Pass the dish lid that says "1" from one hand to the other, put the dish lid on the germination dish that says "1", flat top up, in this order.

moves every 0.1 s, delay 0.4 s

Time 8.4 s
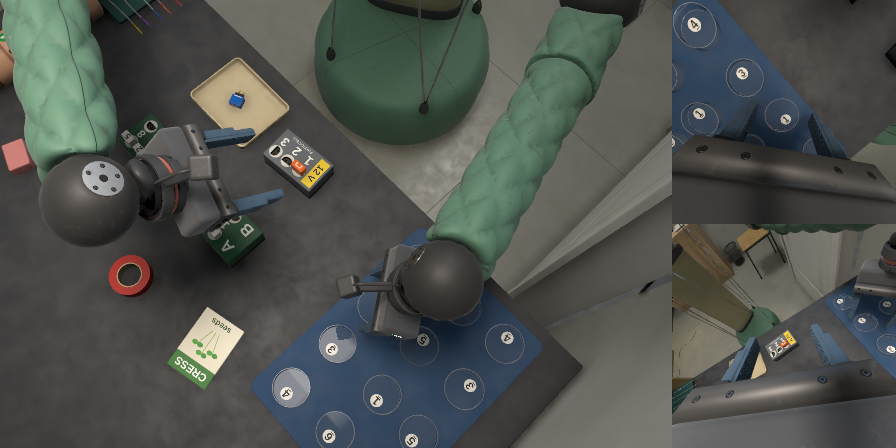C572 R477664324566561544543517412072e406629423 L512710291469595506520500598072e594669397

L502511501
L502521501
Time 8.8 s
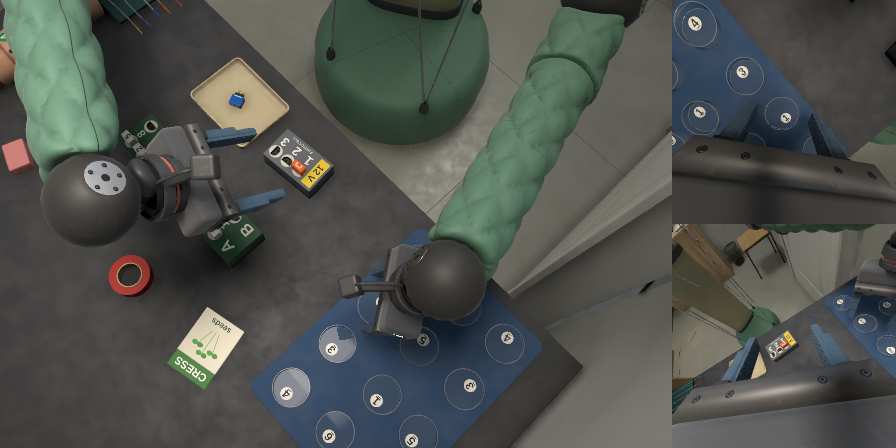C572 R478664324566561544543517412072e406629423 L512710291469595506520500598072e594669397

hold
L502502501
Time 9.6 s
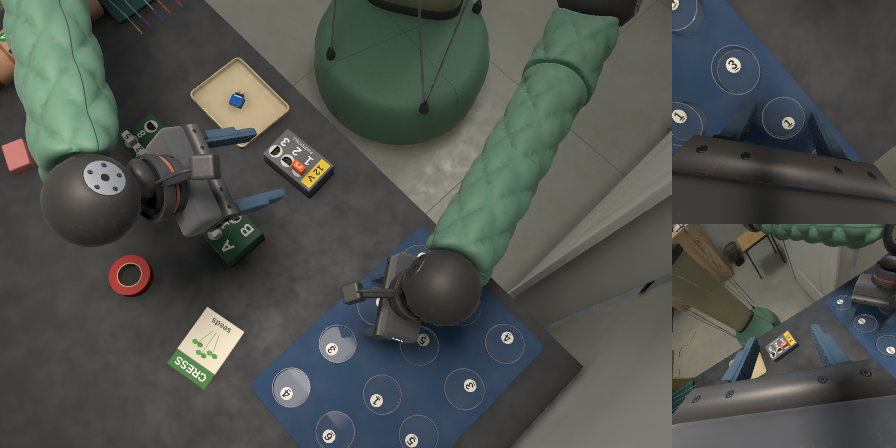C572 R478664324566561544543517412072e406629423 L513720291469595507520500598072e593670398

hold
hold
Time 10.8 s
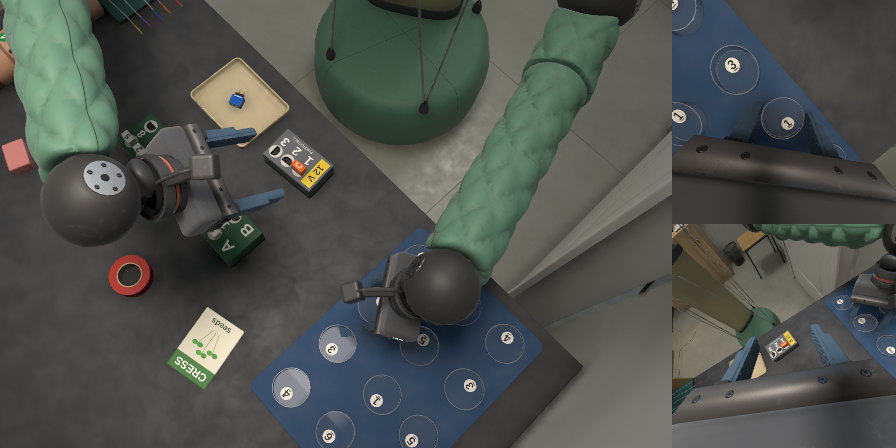C572 R478664324566561544543517412072e406629423 L513719291469595507520500598058e593671398

R509497491509511494500 L496480503496500519500e502507510
R509497490509511494500 L496478504495500519500e500508511
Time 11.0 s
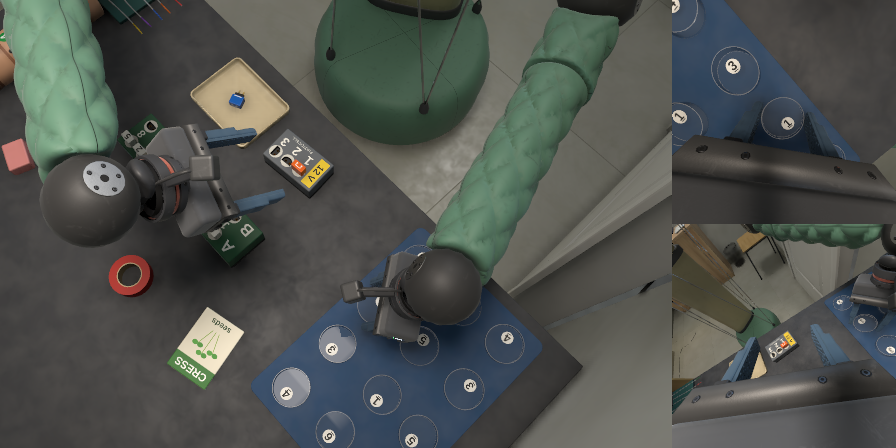C572 R478664324566561544543517411072e406629423 L513719291468595506520500598058e594671399

R509497490509510495500 L495476504495500520500
R509497491510510495500 L496477505496500519500
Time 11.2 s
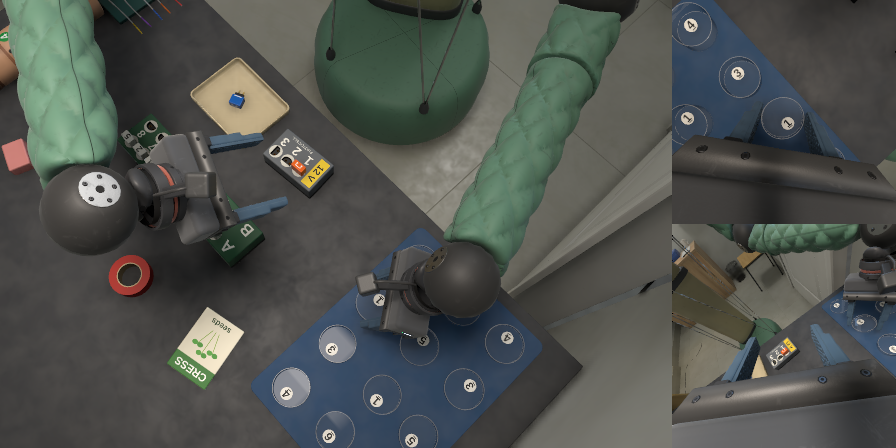C572 R480664322573554542536523410072e408631422 L511716291453588502520508598058e596675403

R509496490509510495500 L497476505496500519500
R509496490509511495500 L497476505495500519500
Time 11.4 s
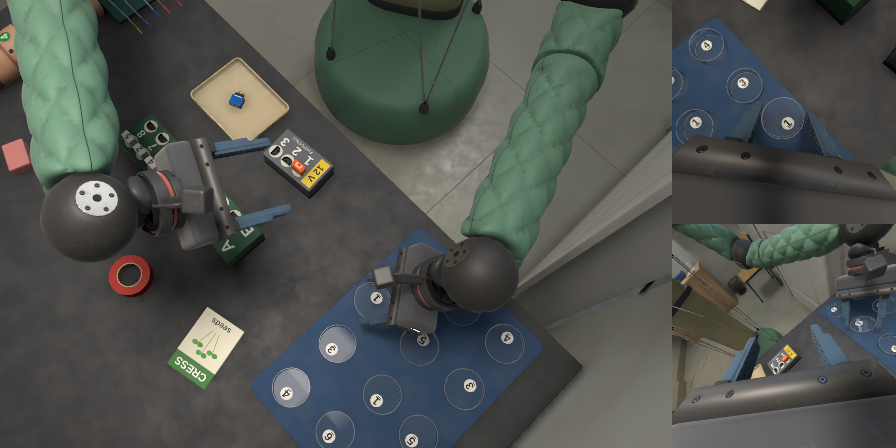C572 R481664320576550541531527409072e410633422 L511713292445583501519512598058e597677407

R509496490509510494500 L497476506495500519500
R509497490509510494500 L497475506496500520500
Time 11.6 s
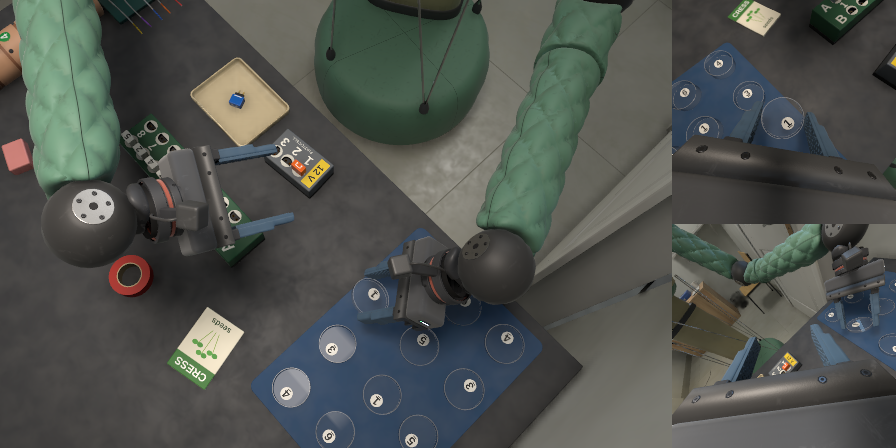C572 R483663317582542537524533409072e411634422 L509707293431572497516519597058e598680411

R509496490509511495500 L498476506496500519500
R509496490510511495500 L498475506496500519500
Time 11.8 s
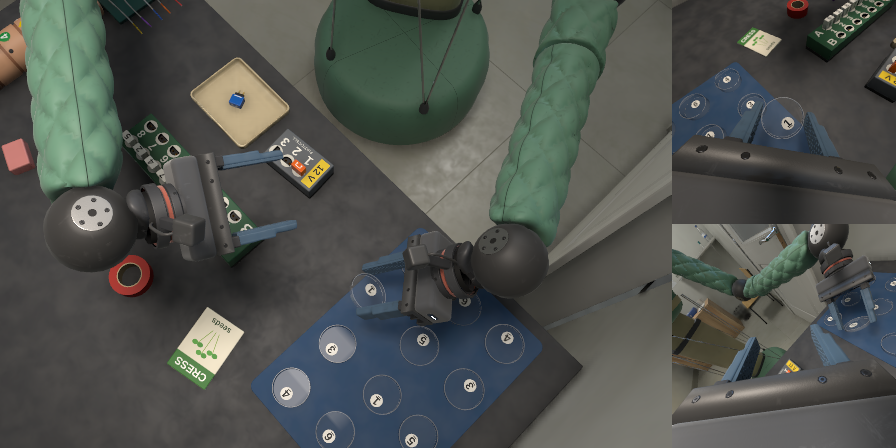C572 R485663315587537534519539410072e413636422 L509702293422562495513524596058e597682414

R508497491509510495500e511505496 L499475506495500519500
R509497490509510494500e511505496 L500475506495500519500
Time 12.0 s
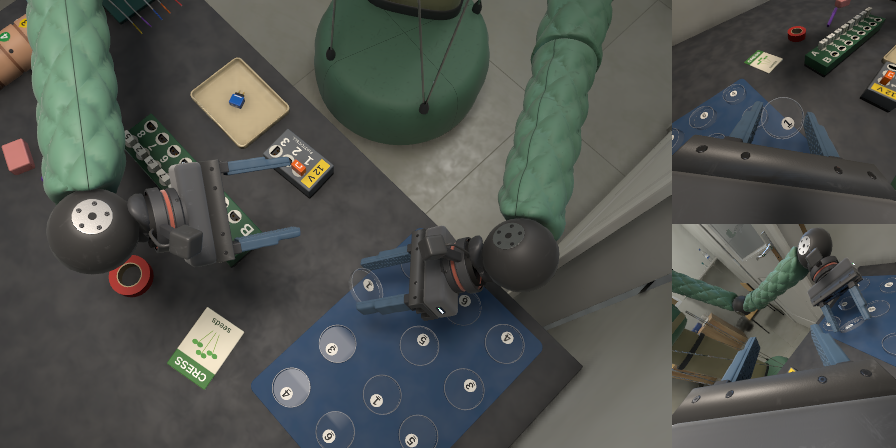C572 R487662313590531530514544411072e414638422 L508698294414551493510529595058e596685418

R508496490509511495500 L500475507496500519500
R508496491509511495500 L500474506496500519500
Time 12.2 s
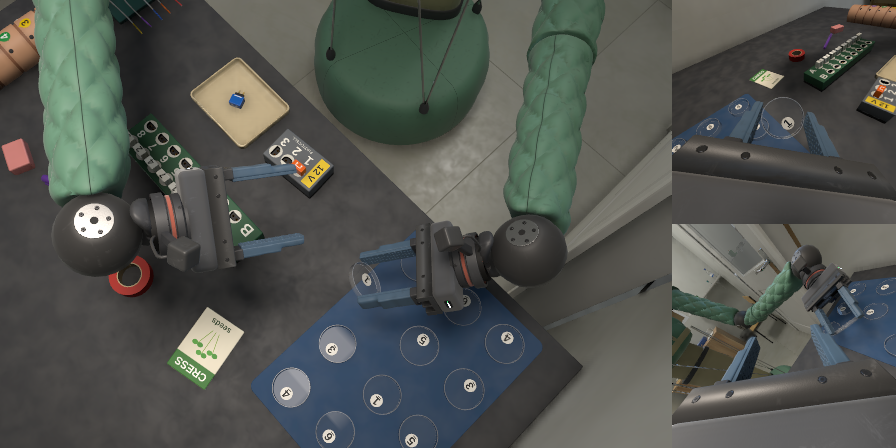C572 R488662310593526524509550414072e416640423 L507693295408538492505533594058e594686422

R508497492509510495500 L500475507496500519500
R508498492509510494500 L502476507495500519500
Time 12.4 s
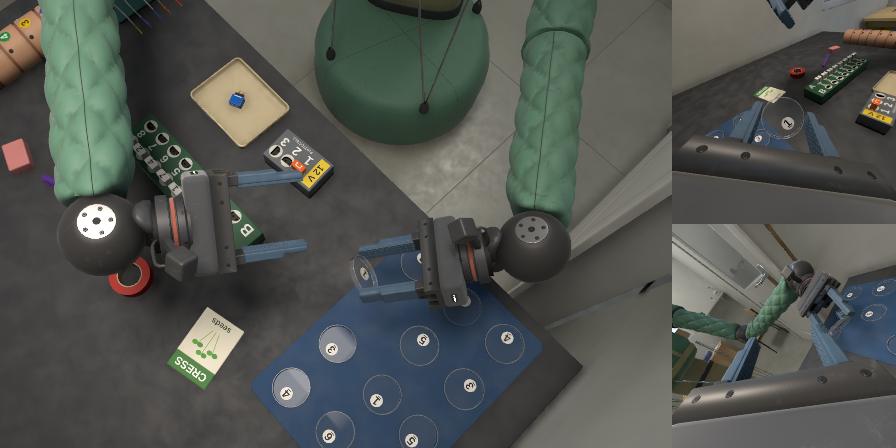C572 R490661309595522521506554416072e416641423 L507689296405529491502536593058e591688425

R508497491509511494500 L503476507495500520500
R507497492510511494500 L503475506495500520500
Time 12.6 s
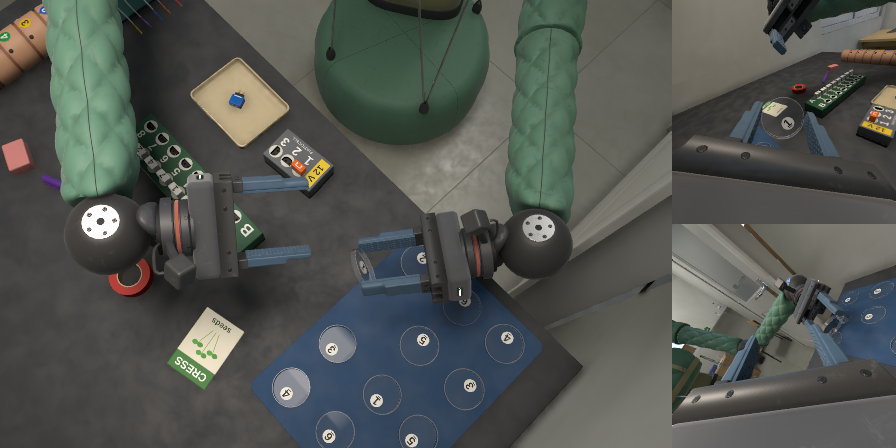C572 R492661306598516513501561421072e417643424 L507683298401512490495540592058e587689427

R507497493510510495500 L503477505496500519500
R506497493509510495500 L504479505496500519500
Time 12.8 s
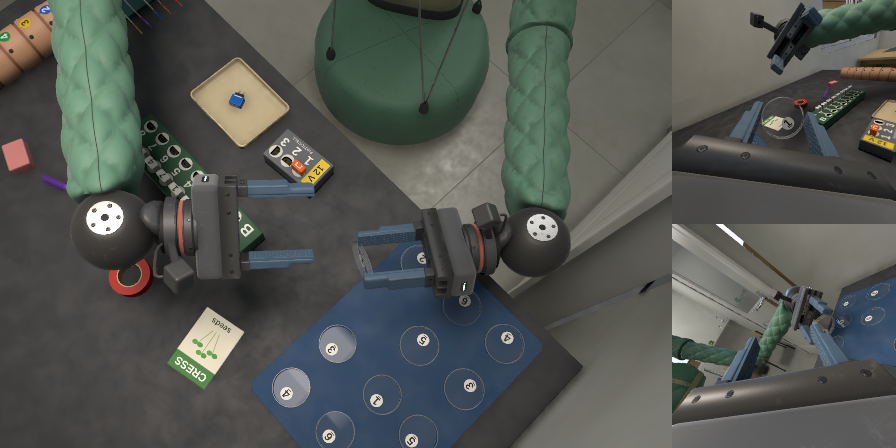C572 R493661304599512507497566425072e417645426 L507678299401498489490541590058e583689430

R506497494509511495500 L505481505496500519500
R505497495508510495500 L504484504496500517500e486492492
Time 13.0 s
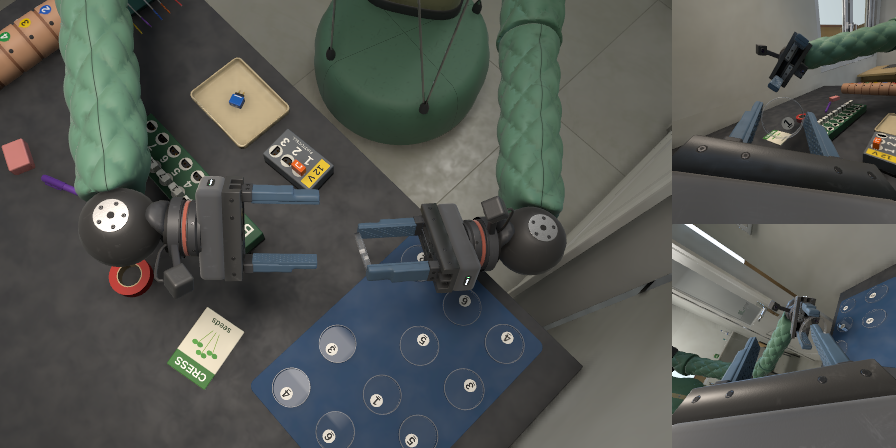C572 R494660302600508502496570429072e418648427 L507674300401488490485543589058e579689432

R503498497505506497500 L503489503497500512500e494493491
R502499499502503499500 Le500495491
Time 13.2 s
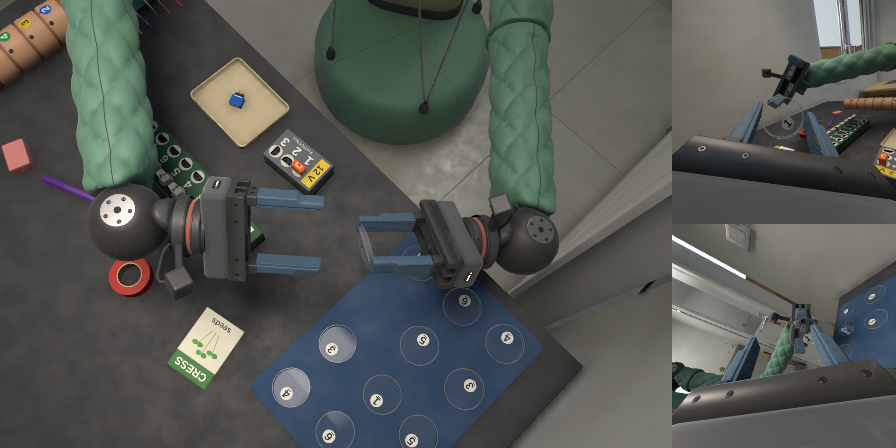C572 R495660301600504495493575435072e418650429 L508669301404474490479543588058e574689433

hold
R501498501500500500500
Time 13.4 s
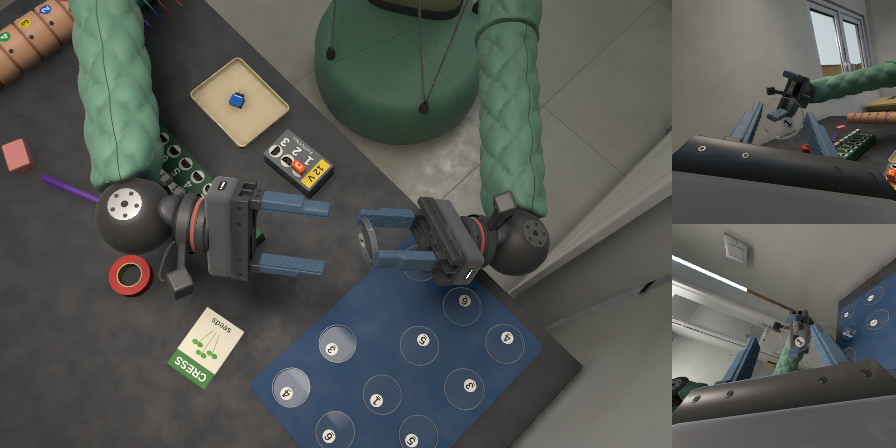C572 R496660299599501488492580440072e418652431 L508666302408461491473543587058e570688434

hold
R501498501
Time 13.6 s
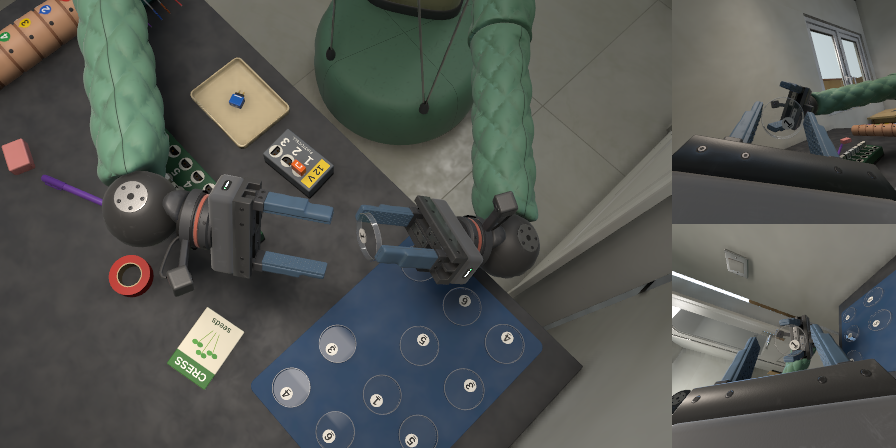C572 R497660298598499481490583446072e418653433 L509663302414450492468542585058e568687433

R503499501
R513502504500498500500
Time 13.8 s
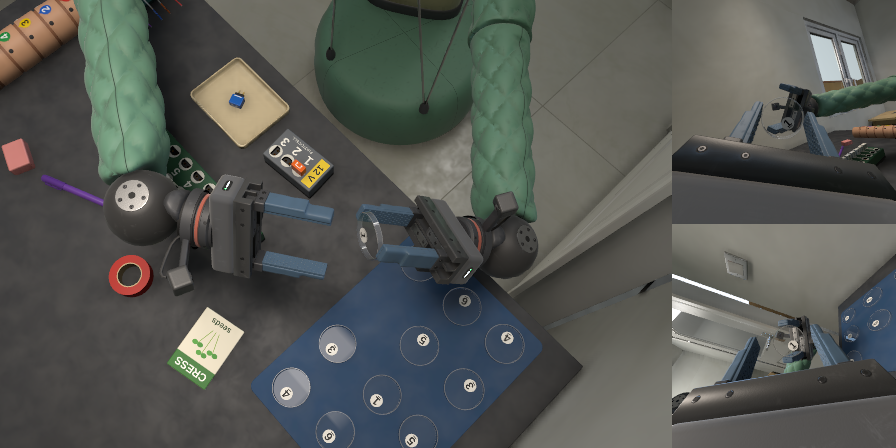C572 R497660297598499480490584447072e418653433 L509662302415448493468542585058e568687433

R522505506501497500500
R526506506501497501500
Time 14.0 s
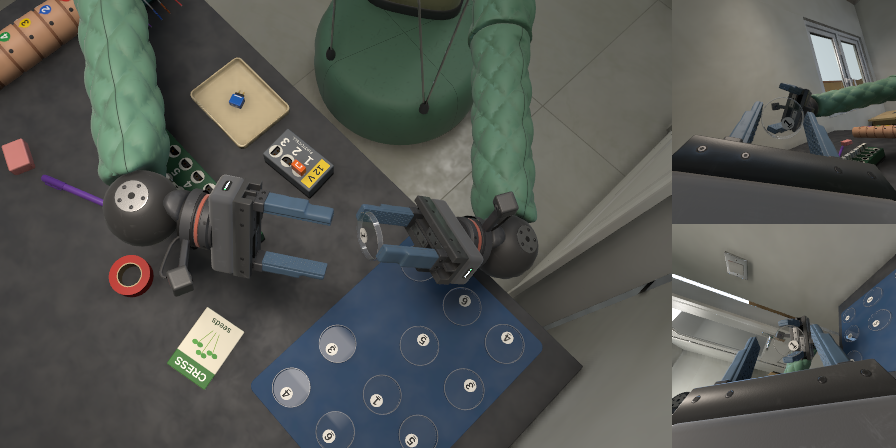C572 R497660297598499480490584447072e418653433 L509662302415448493468542585058e568687433

R523505505500497501500
R518503505500497500500
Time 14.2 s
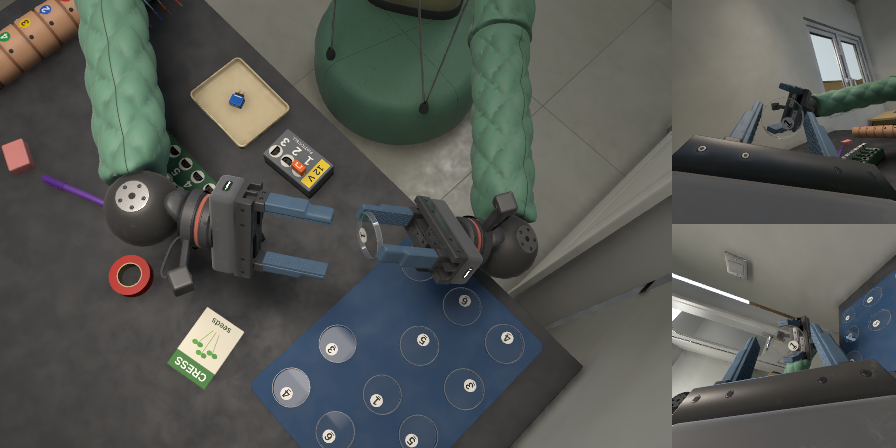C572 R497660297598499480490584447072e418653433 L509662302415449493468542585058e568687433

R513502504501498500500
R507500503
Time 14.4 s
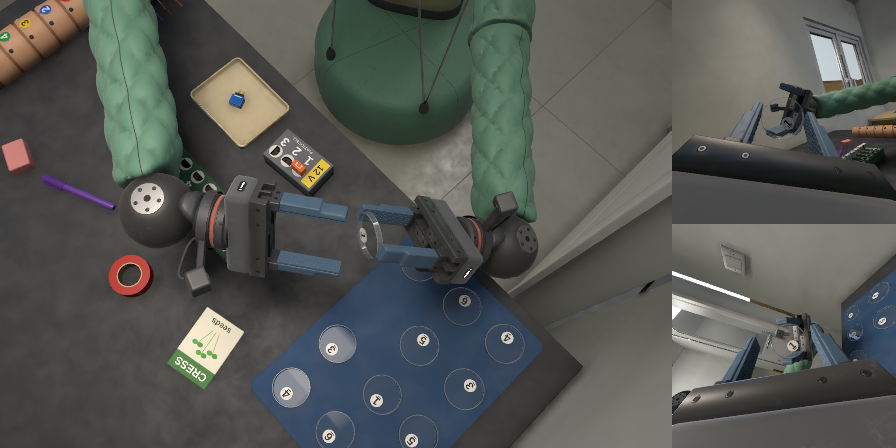C572 R503662299598499483492584447072e420654433 L509662302415449493468542585058e568687433

R504499502
hold
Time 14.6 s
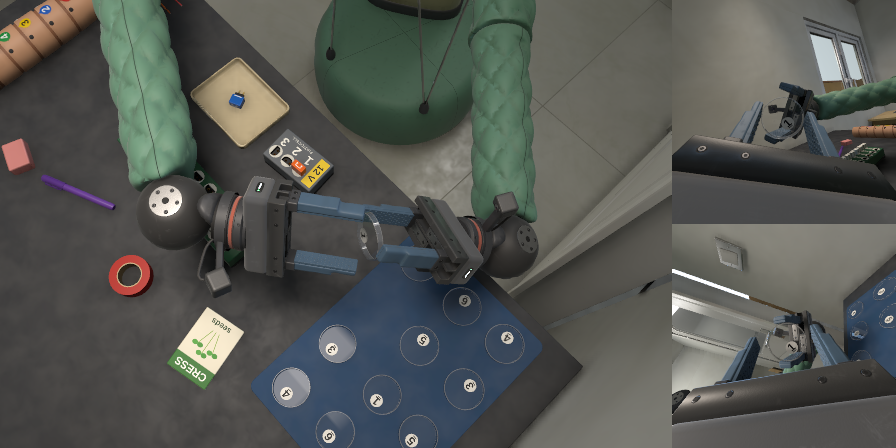C572 R507663300599499485492584447072e422655432 L509662302415449493468542585058e568687433

R501498501499500500483
hold
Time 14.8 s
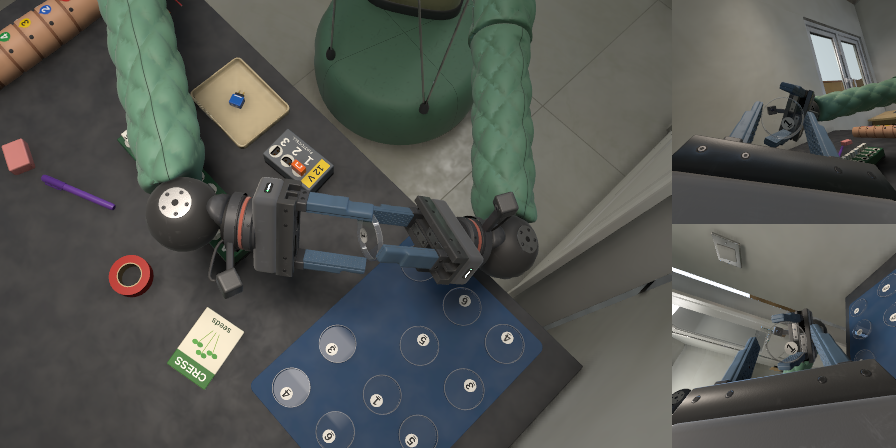C572 R509663300599499486493585447072e424655431 L509662302415449493468542585058e568687433

hold
R502499501
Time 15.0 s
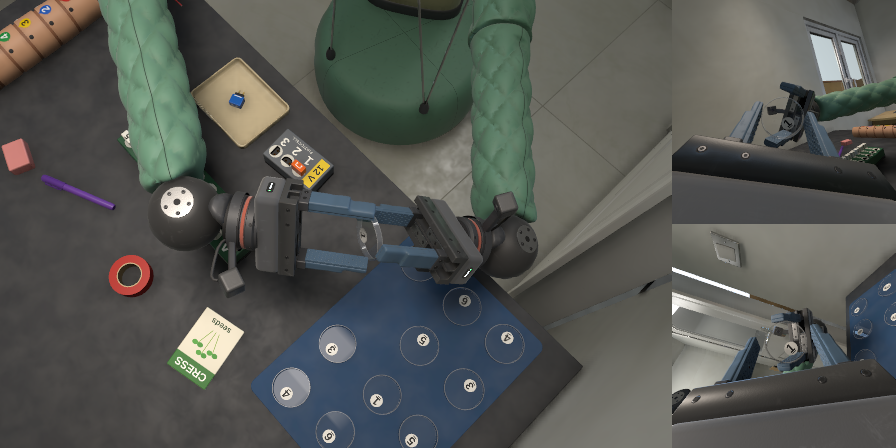C572 R509664300599499486493585448072e424655431 L509662303415449493468542585058e568687433

hold
hold
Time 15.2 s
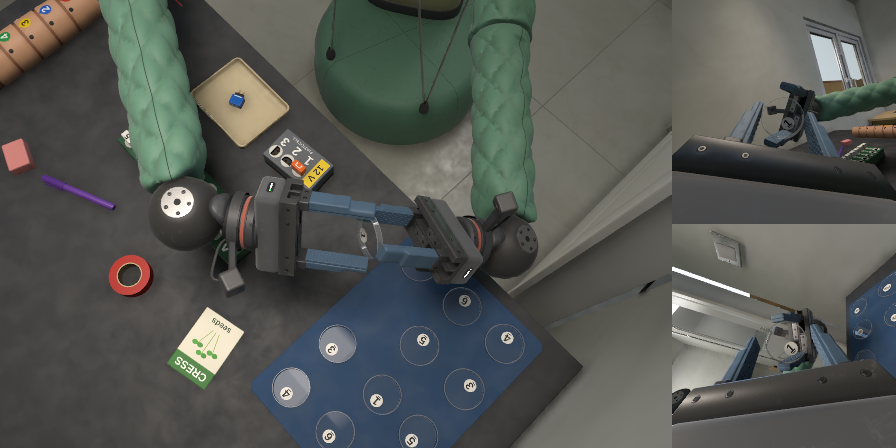C572 R509663300599499486493584447070e424656431 L509662303415449493468542585058e568687433

L501498500500500500514
hold
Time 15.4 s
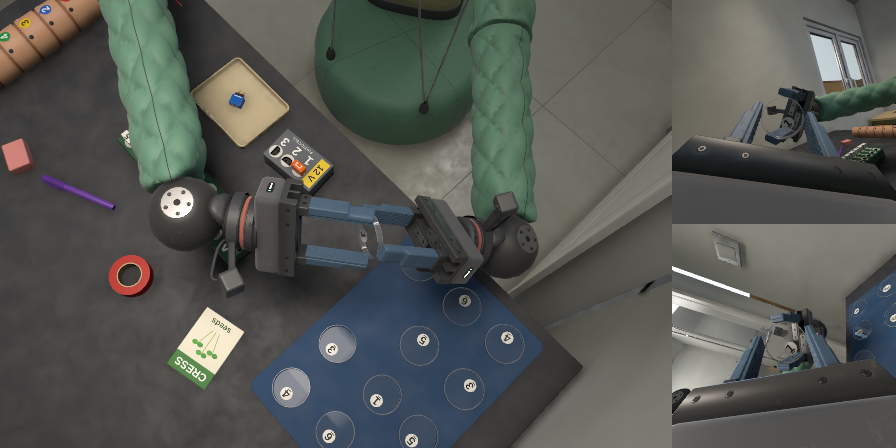C572 R509664300599499486493584447058e424656431 L509662303415449493468542585058e568687433

hold
hold
R500501498499500504500 L512501503
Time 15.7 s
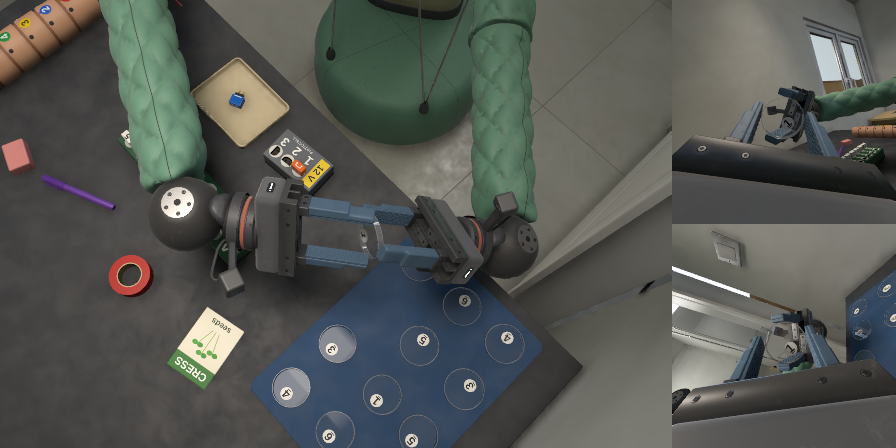C572 R509664300599499486493584447058e424656431 L509662303415449493468542585058e568687433

R498505492496501511500e497484485 L531506507
R497510486494502516500 L544509508
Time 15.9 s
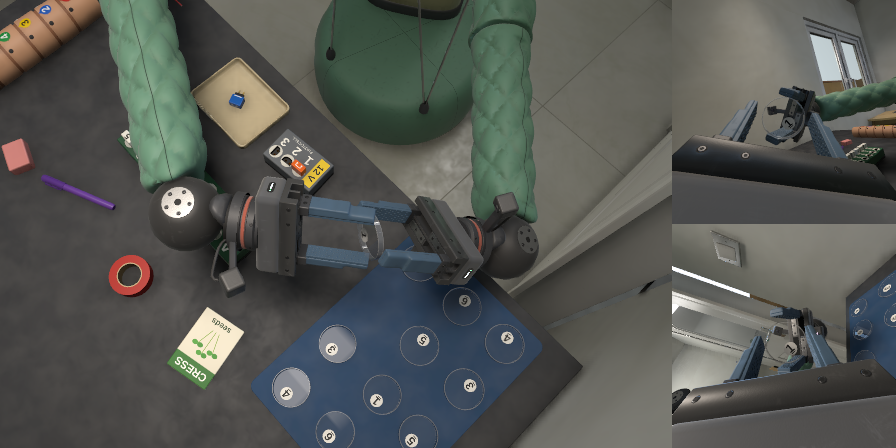C572 R509664300599499486493584447058e424656431 L509662302415449493468542585072e568687433

R498515481493502518500 L546507507
R500520476493502518500 L535505505
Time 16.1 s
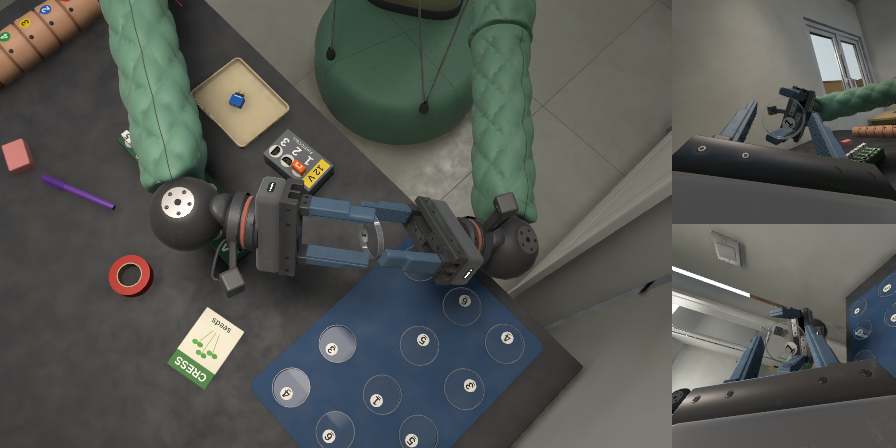C572 R509664300599500486493584447058e424656431 L509662302415449493468542585072e568687433

R502524472493503518500 L517502503
R505527471493503518500
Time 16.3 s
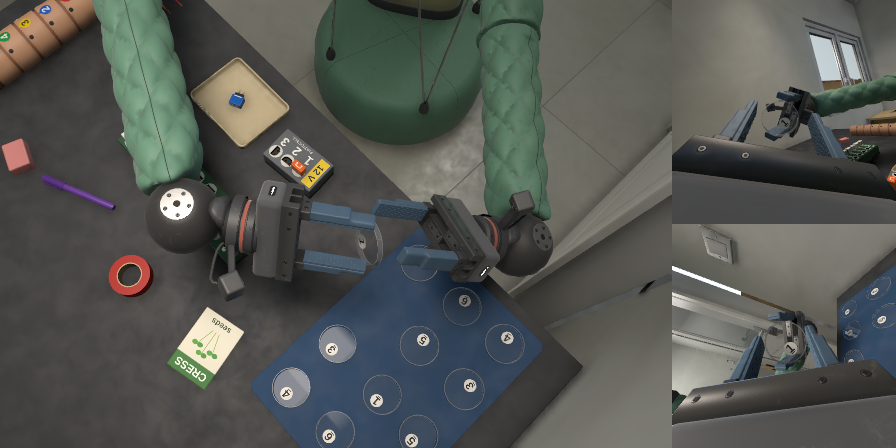C572 R509665299599505486487582445058e423653430 L514664303414449493468542585072e571689434

R507527471493502518500
R509528472493502518500 L500498501
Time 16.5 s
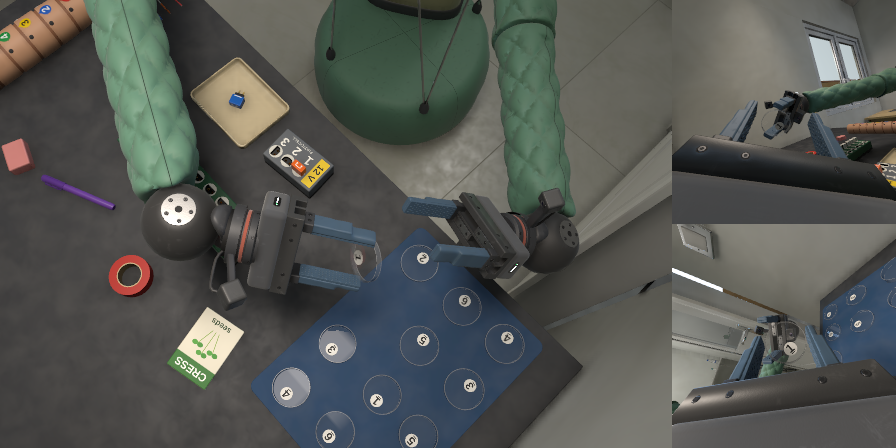C572 R508669293597520483474576440058e421649426 L526666305414449493468542585072e576691436

R510527474492503518500
R511528474492503518500e532484473 L501498501
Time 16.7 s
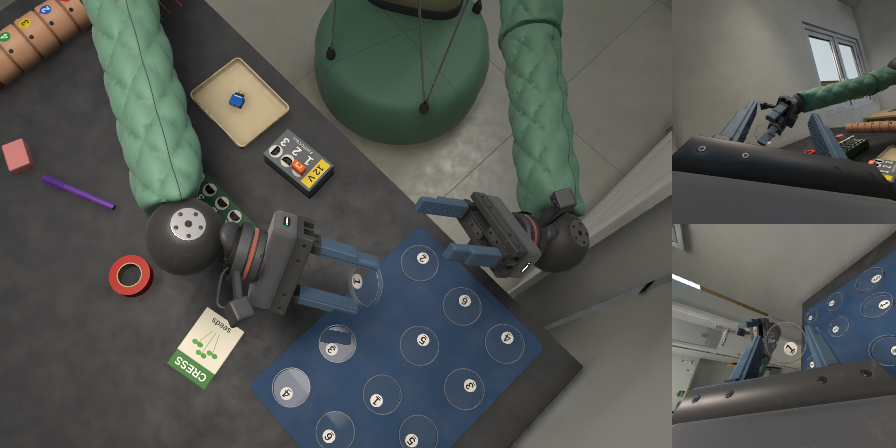C572 R509675287593531480464569437058e423646422 L528667305414449493468541585072e578691437

R511529475493503518500
R510528475493503518500
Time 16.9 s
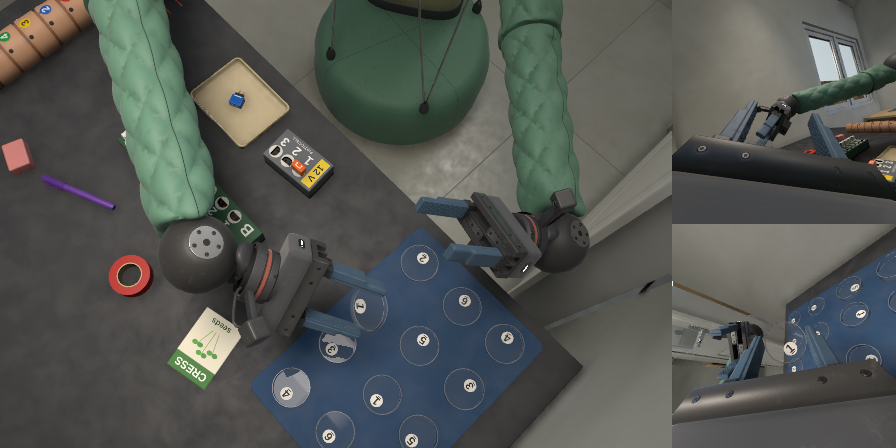C572 R510681281588541477455560434058e427642417 L528667305414449493468542585072e578691437

R508529476493503518500
R507526479493503518500
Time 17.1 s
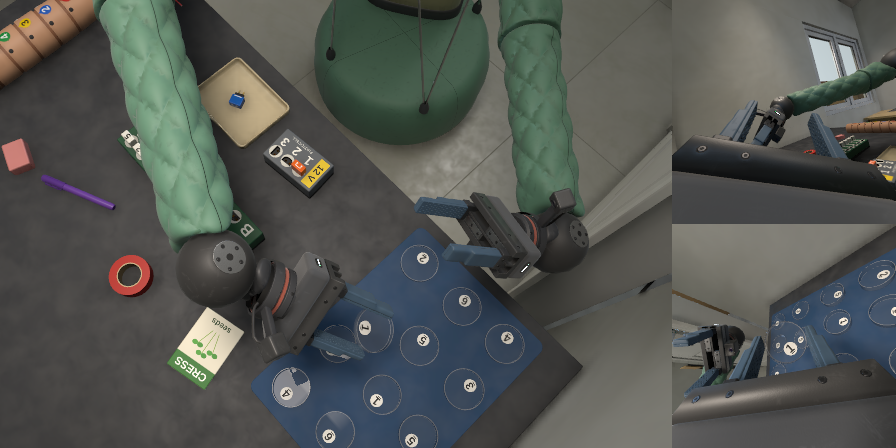C572 R513688275582550473447550432058e432640412 L528667305415449493468542585072e578691437

R505523483493503518500
R502517487493503518500
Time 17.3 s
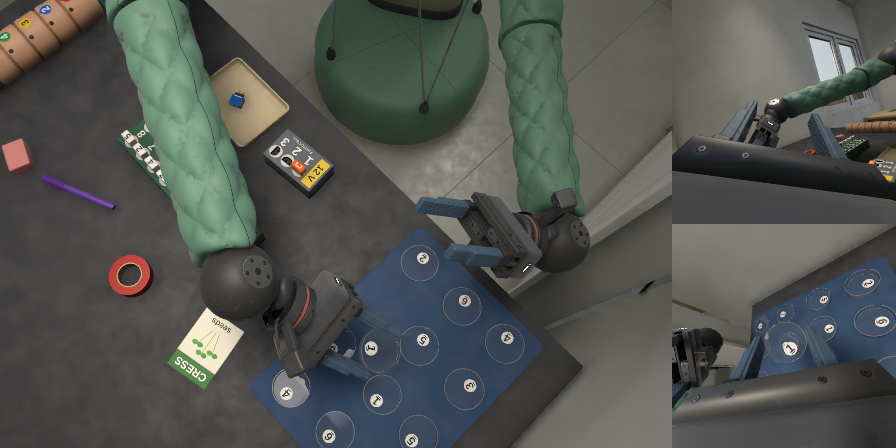C572 R515694269575558469440540430058e437636408 L528667305415449493468542585072e578691437

R500514490493502518500
R500508494494502514500
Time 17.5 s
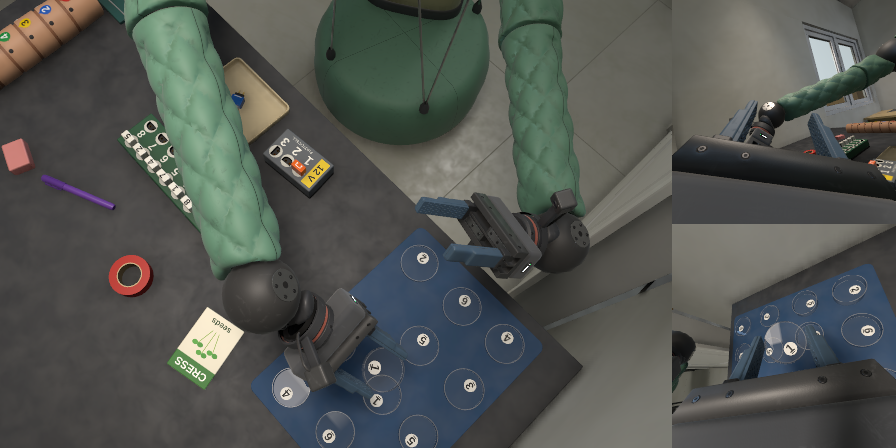C572 R517701264566566464435528430058e443634404 L528667305415449493468541585072e578691437

R499502498
hold
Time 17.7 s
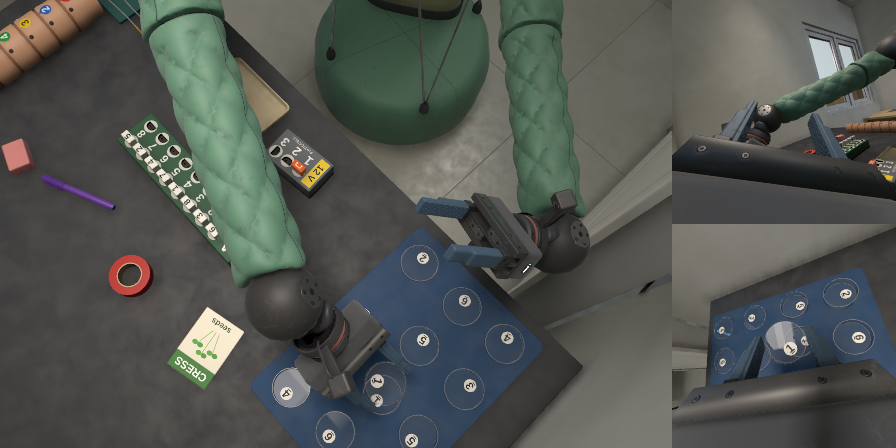C572 R517706260557572460430516430058e448632401 L528667305415449493468541585072e578691437

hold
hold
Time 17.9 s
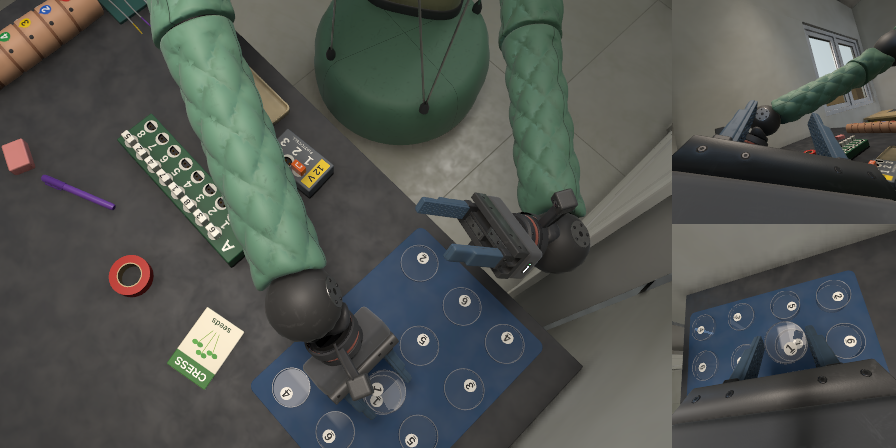C572 R518709258548576455429504430058e451630399 L528667305415449493468542585072e578691437

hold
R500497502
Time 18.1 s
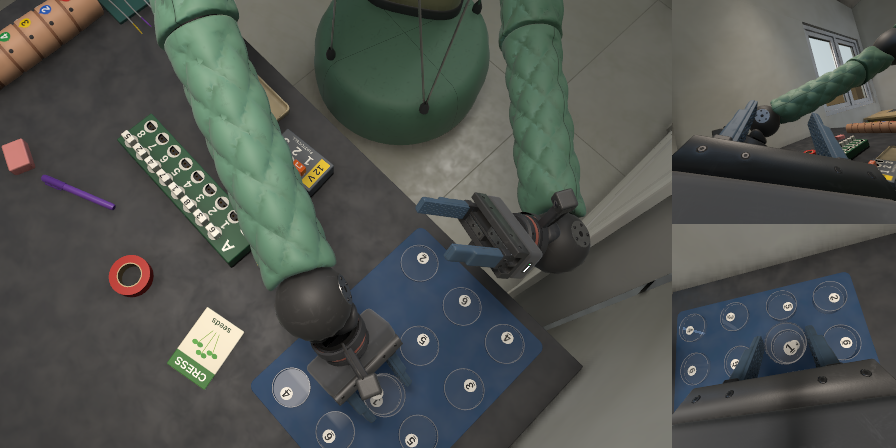C572 R517709257544577454428500431058e452629398 L528667305415448493468541585072e578691437

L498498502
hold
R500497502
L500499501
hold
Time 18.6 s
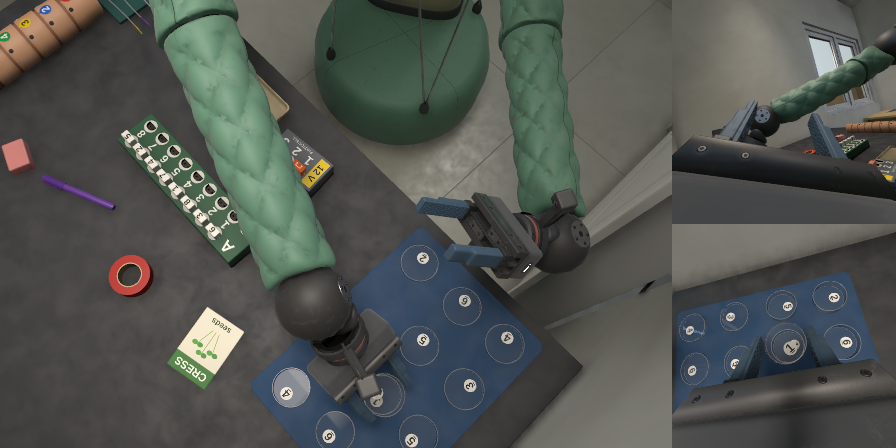C572 R517710257545577454428500431058e452629398 L528667305415449493468542585072e578691437

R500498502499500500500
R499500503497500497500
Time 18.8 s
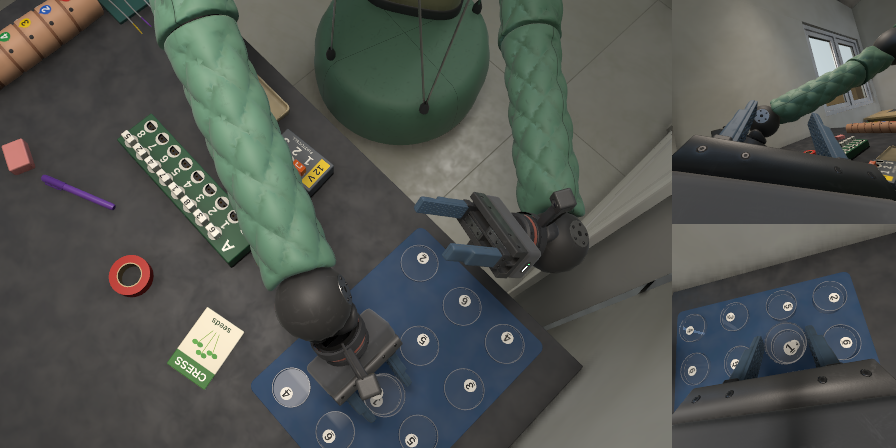C572 R517710257545577454428500431058e452629398 L528667305415449493468542585072e578691437

R498502504494500493500e507514506
R497503505493500490500
